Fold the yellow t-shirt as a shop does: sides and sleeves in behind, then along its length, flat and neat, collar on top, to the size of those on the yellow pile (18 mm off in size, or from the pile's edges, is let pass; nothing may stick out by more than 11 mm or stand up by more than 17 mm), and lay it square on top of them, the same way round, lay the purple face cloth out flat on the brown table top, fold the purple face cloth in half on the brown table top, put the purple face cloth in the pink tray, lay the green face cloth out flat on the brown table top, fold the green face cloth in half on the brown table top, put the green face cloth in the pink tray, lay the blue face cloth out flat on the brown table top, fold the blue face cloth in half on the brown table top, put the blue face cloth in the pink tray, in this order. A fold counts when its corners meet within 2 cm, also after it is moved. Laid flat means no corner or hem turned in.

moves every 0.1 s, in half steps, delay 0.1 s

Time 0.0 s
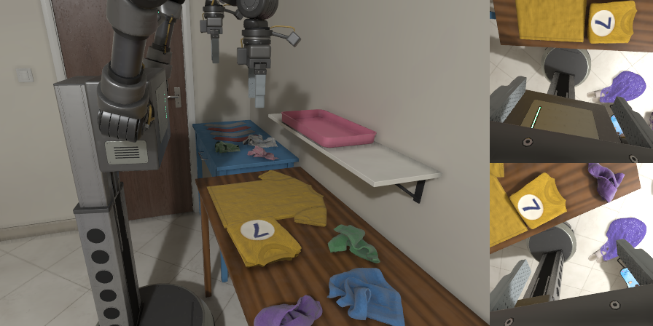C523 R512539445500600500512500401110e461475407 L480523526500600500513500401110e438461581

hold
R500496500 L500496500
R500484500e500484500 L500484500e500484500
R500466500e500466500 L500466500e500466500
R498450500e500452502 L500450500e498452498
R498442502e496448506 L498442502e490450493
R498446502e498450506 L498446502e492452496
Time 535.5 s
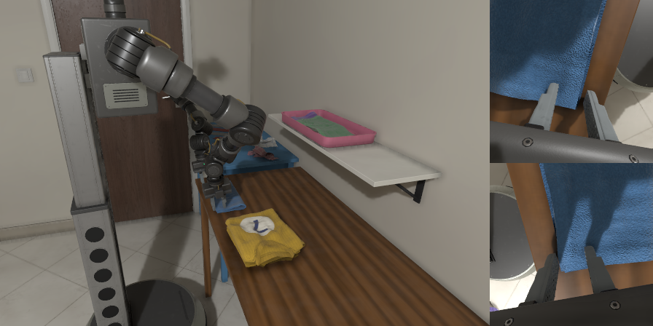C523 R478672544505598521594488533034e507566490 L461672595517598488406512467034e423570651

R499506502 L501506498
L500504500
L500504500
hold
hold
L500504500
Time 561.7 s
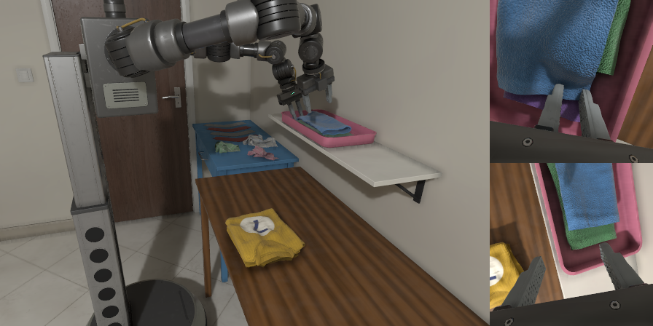C523 R569559524527589536588462528071e522491445 L563587593536593496410534472022e477514597

hold
hold
L500492500
L498482499
L494470500501500498500
L491464501
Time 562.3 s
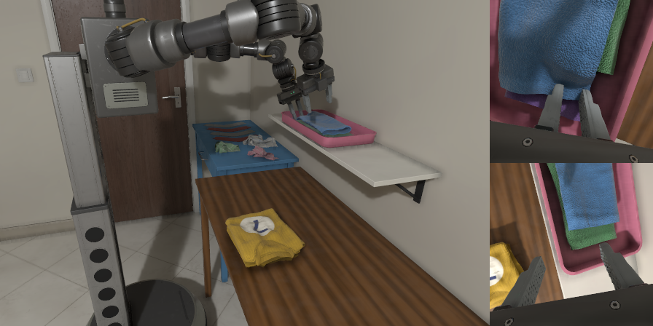C523 R569559524527589536588462528071e522491445 L563586593536593496410534472022e477513598

L489460503
L484460503
L484460503
L484464503
L486470504
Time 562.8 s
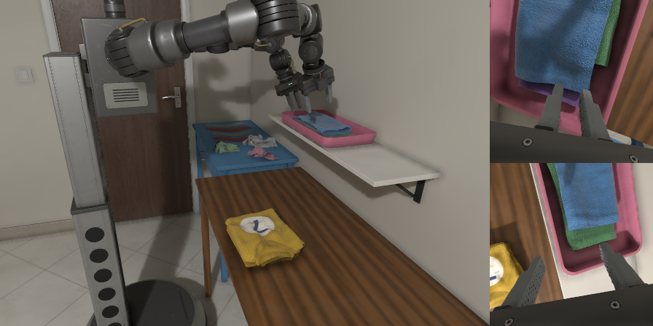C523 R569559524527589536588462528071e522491445 L560576593537593497411535472022e475506608

L487476506
L491486503
hold
hold
hold
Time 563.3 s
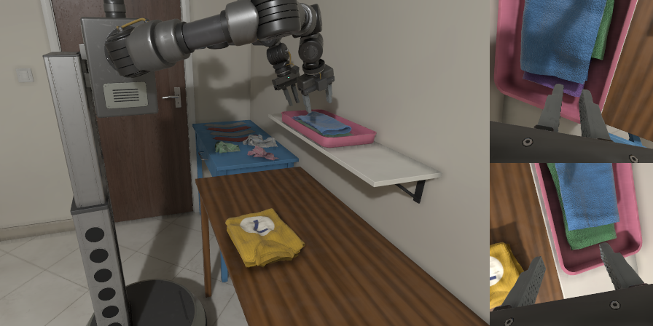C523 R569559524527589536588462528071e522491445 L558571594537593497410535472022e474503612

L500500500502502501500
L500500500
R497498497500500500540 L497494501500500500540
R494496494 L491486503498500499540
R489492488501500498500e493490483 L481476506499500497540
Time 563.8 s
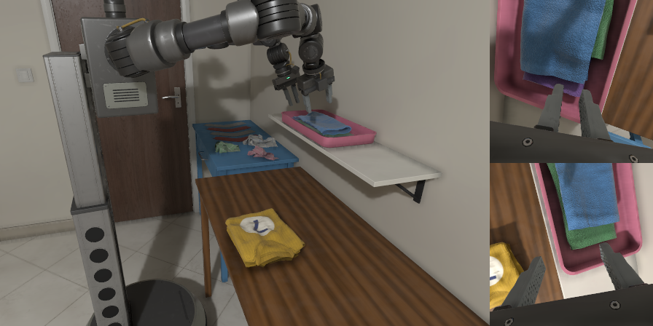C523 R569559524527589536588462528075e522491445 L558571594537593497410535473023e474503612

R485488482 L470464509497502495540
R479486476501500498500 L460456512497502495540
R476486471501500498500 L453454514497502495540
R475488468501500496500 L449458514497502495540
R473488466501500496500 L447464514496502494538
